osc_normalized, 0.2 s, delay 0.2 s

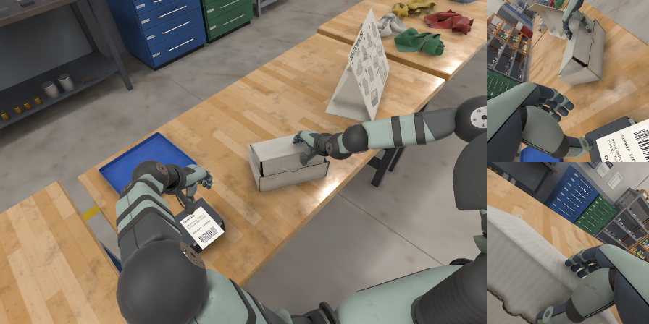R 593 -24 118, 22 19 -96, 97 -3 22, 71, tips 12 -3 104, 17 81 106, 4 82 105, -10 81 102. L 468 307 204, 1 0 -100, -71 71 -1, 45, tips 13 -10 105, 17 -68 105, 4 -68 105, -10 -68 102. Base. Camera 25 268 814, 64 -12 -76, -26 -96 -7

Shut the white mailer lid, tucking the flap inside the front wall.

[-0.028, -0.003, -0.017, 0.000, 0.148, 0.000, -0.73, -0.006, 0.004, 0.000, 0.000, 0.000, 0.000, 0.001, -0.010, -0.003, -0.006, -0.002, 0.005, 0.000, 0.000, 0.000, 0.000, 0.000, 0.000, -0.12, 0.000, 0.000, 0.000, 0.000, 0.000, 0.000, 0.000, 0.000, 0.000, 0.000, 0.000, 0.000, 0.000, 0.000, 0.000]
